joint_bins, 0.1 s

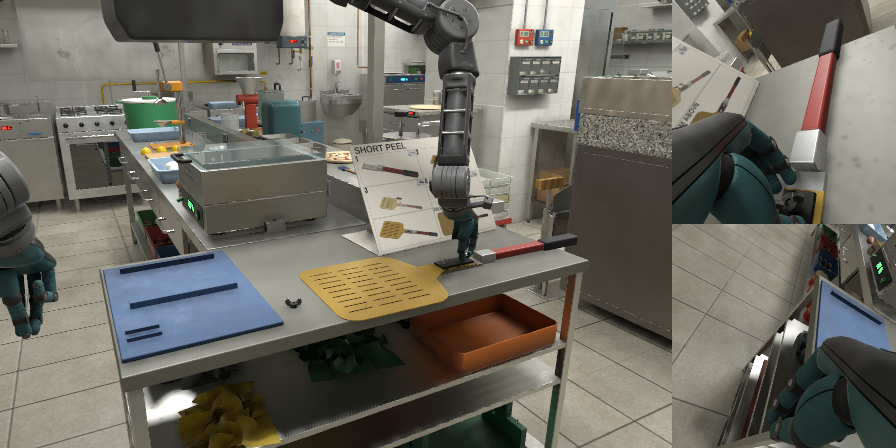R joints 18 64 -53 96 79 -81 -139, 321 -386 135, 18 -3 -98, -93 31 -18, 0, tips 15 42 125, 24 51 126, 7 51 125, -10 41 61. L joints 53 60 -122 84 -126 64 -7, 258 528 36, -1 1 -100, 49 -87 -1, 29, tips 15 -25 124, 24 -69 126, 6 -69 125, -10 -40 65. Torso joints 668. Base. Camera 1094 -365 484, -81 51 -30, 53 85 -1

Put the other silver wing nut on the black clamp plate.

128 128 128 128 128 128 128 0 128 128 128 128 128 128 128 128 128 128 128 128 132 133 128 139 124 135 132 76 128 128 128 128 128 128 128 128 128 128 128 128 128 128 128 128
